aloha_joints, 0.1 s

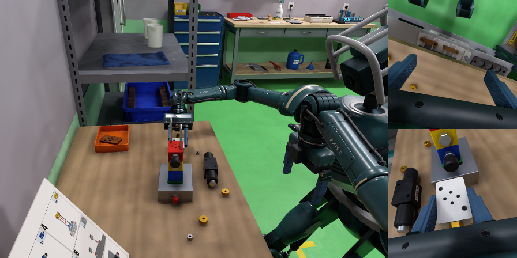R joints 63 74 -63 82 -39 72 -79, 493 -339 81, 23 83 -50, 96 -27 -1, 46. L joints 104 32 -68 124 118 -106 98, 290 94 188, 0 0 -100, 0 100 0, 110. Torso joints 252. Base. Camera 734 556 646, -28 -83 -48, -95 30 3
[1.823, 0.564, -1.194, 2.162, 2.051, -1.856, 1.709, 1.00, 1.097, 1.294, -1.095, 1.425, -0.686, 1.253, -1.370, 0.42, 0.252, 0.000, 0.000, 0.000]

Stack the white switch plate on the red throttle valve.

[1.822, 0.566, -1.193, 2.164, 2.051, -1.856, 1.710, 1.00, 1.184, 1.308, -1.052, 1.519, -0.718, 1.265, -1.207, 0.33, 0.253, 0.000, 0.000, 0.000]
